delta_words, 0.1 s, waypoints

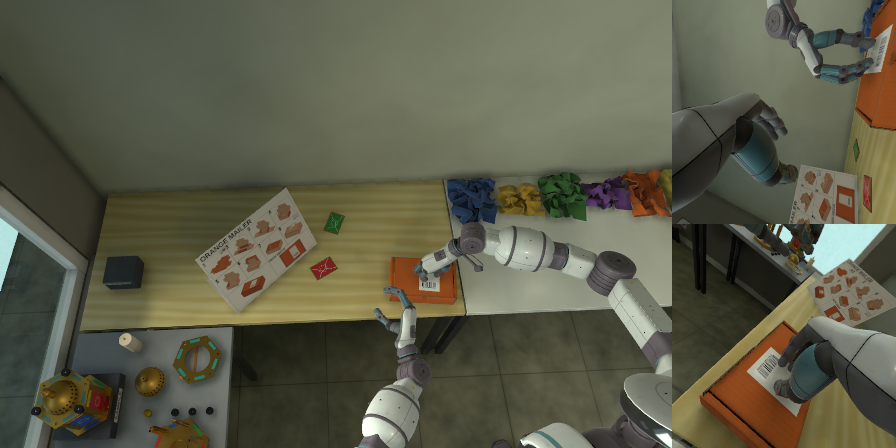R 333 1680 683, 0 100 -2, -99 0 -17, 24, tips 21 35 153, 30 80 154, 6 80 154. L 142 1552 534, -66 29 70, -46 57 -68, 60, tips 21 -18 153, 30 -98 155, 6 -98 155. Base. Camera 2578, -1 88 47, 100 1 0

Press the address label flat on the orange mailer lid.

R up 11 near 12 tipaway 0 open 1t500500500i500500500m500500500 L right 1 away 1 tipaway 0 open 1t500500500i500501500m500501500 B500500500
